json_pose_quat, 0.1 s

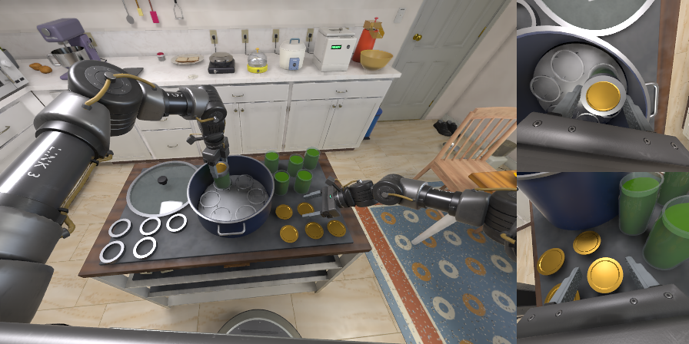R 539 -169 51, 13 76 -64, 98 -17 0, 80. L 641 177 147, 0 0 -100, 96 -29 0, 72. Camera 130 4 684, 68 3 -73, 4 -100 0
{"right": {"position": [0.539, -0.169, 0.051], "rotation": [0.272, -0.694, -0.583, -0.325], "gripper": 0.080}, "left": {"position": [0.641, 0.177, 0.147], "rotation": [0.001, -0.802, -0.597, -0.002], "gripper": 0.072}}

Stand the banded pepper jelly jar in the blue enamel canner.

{"right": {"position": [0.538, -0.170, 0.042], "rotation": [0.271, -0.694, -0.582, -0.325]}, "left": {"position": [0.641, 0.177, 0.131], "rotation": [0.001, -0.767, -0.641, -0.002], "gripper": 0.063}}
